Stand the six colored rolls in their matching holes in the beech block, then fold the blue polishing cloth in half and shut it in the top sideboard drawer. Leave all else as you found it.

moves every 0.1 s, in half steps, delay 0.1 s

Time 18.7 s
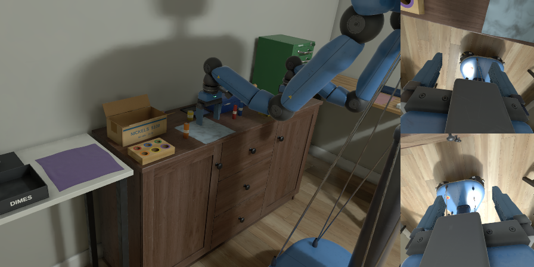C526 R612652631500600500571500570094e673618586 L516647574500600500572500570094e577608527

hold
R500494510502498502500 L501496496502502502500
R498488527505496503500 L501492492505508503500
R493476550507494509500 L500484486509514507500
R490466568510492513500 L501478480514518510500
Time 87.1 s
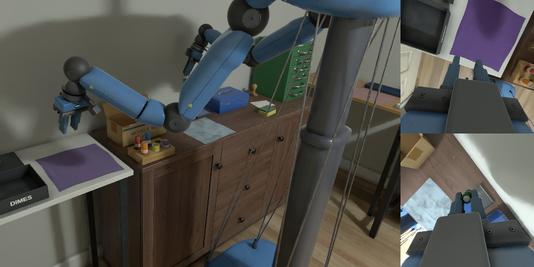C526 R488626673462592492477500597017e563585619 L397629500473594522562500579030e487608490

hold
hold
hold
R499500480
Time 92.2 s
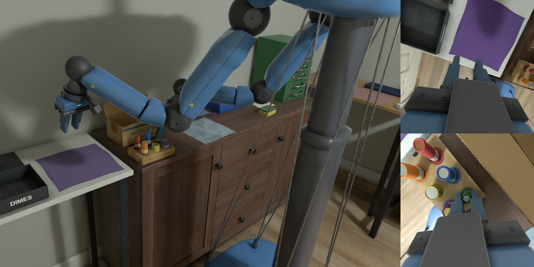C526 R465666571462592492479500598017e567609569 L398629500472594522562500579030e487608490

hold
hold
R502490500 L507502507500504500500
R502472498 L521506517498508500500
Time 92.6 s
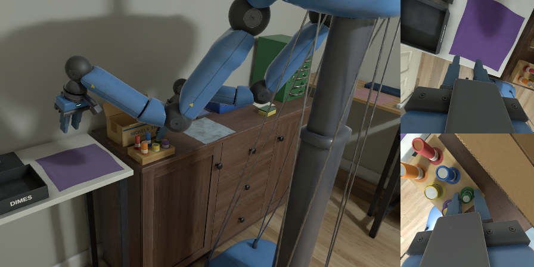C526 R465666571462592492479500598026e567608569 L398629501472594522562500579030e487608490

R504458499500498500500 L539512529498516500500
R507450505500496500500 L559518542498524498500
R518460513501494496500 L571520554496528499500
R532480524501492494500 L580524563496530499500
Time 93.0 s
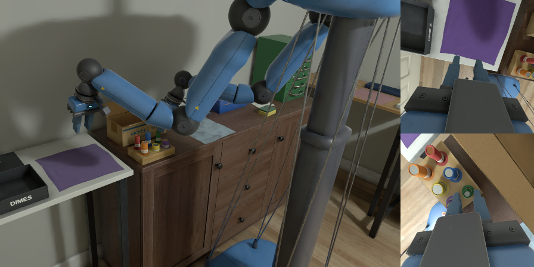C526 R466657572463592492477499597026e567609569 L408632508476594524572501569030e493611492

R548500537501488494503 L583526566496532499500
R565512553503486491500 L583526566494534499500
R574520564504484487504 L583526566494532499503
R577522569504482487500 L583526568496532499500
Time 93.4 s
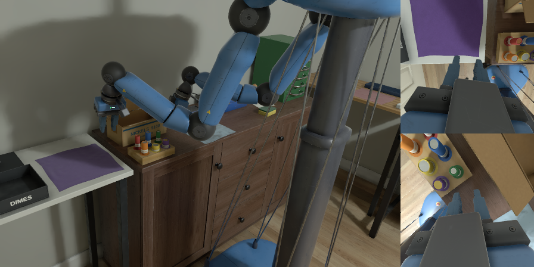C526 R478657581469595490468499595026e573612572 L426638523482595524587504549030e506616496

R576522576506480489503 L581526569496532499500
R575518582506480487500 L577526571496532499500
R573514582506482487503 L575526572496532499500
R571512582508482487500 L576526574494532499500
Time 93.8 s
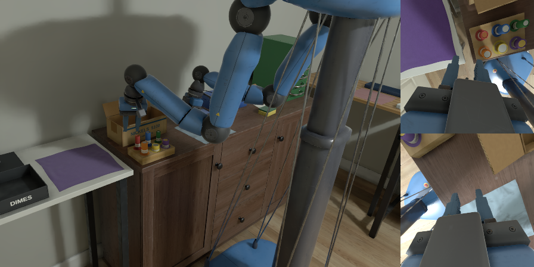C526 R495662599480597490454499589036e581614576 L444644538489596524596505526033e518619497

R575516582508482487500 L574526574494532499503
R577518581508482489500 L574526574494534499500
R577518581508482489500 L574528576494534499500
R575518582508482489500 L572526576494534499500
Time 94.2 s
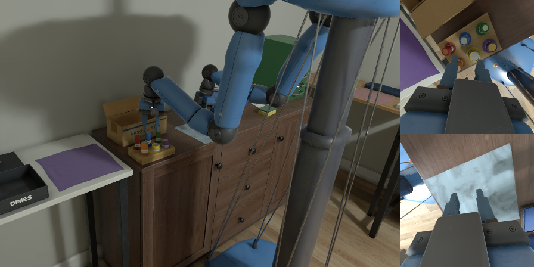C526 R511665617489599494442499582036e586615580 L461650555495598520600505501036e524620498

R568516577508482489500 L568526577494532499500
R561514572508484489500 L566526579494532501500
R549512559507486491500 L565526579492534501500
R535508541505490493500 L565528579492534499500
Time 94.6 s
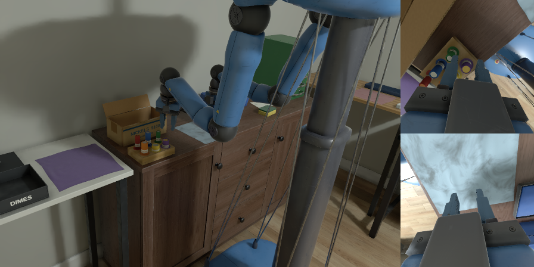C526 R526669633498600498432500573036e589616583 L476656572499599515597505475036e524619501

R520504523 L561528582492532499500
R508502511 L559528582492534501500
L557528582492534501500
L555528585492532501500
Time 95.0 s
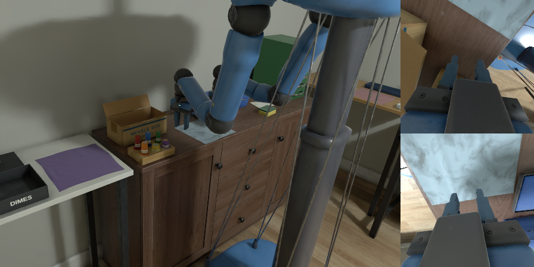C526 R530670638500600500430500571036e589615585 L490663590501600508587503450036e522617512

L553526581492528503500
L547522572494526503500
L537518559496520501500
L527512543498514500500
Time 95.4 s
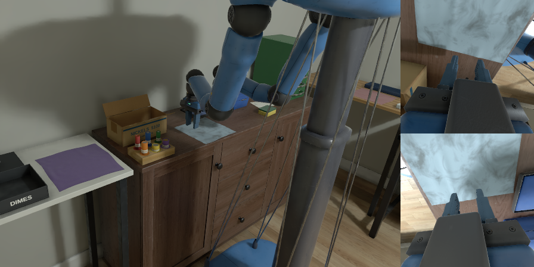C526 R530670638500600500430500571036e589615585 L501669607500600501574501433036e522612528

L516506524498508500500
L505502507500504500500
hold
hold
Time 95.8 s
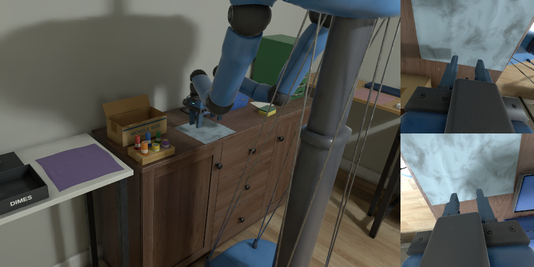C526 R530670638500600500430500571036e589615585 L504670612500600500570500429036e522609534

L500498500
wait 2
L500500502
hold
L500498502
